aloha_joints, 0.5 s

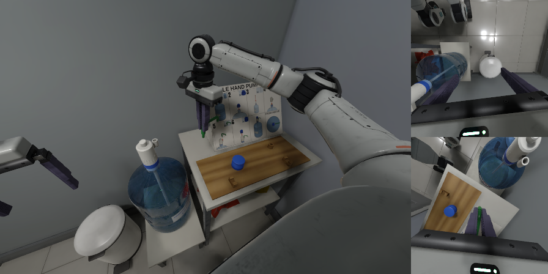R joints 91 42 -75 85 90 -105 119, 518 -247 185, 0 1 -100, 97 25 0, 11. L joints 96 45 -88 91 94 -96 46, 504 249 155, 0 0 -100, 0 100 0, 128. Torso joints 282. Base. Head -30 41. Camera 143 -42 508, 65 -37 -66, -50 -87 0
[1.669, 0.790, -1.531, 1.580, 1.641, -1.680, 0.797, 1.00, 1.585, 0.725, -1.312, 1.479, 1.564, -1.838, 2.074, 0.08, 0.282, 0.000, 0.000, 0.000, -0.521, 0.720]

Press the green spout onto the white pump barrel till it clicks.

[1.672, 0.790, -1.529, 1.578, 1.644, -1.683, 0.796, 1.00, 1.700, 0.277, -1.378, 1.070, 1.576, -1.823, 1.970, 0.00, 0.279, 0.000, 0.000, 0.000, -0.520, 0.721]
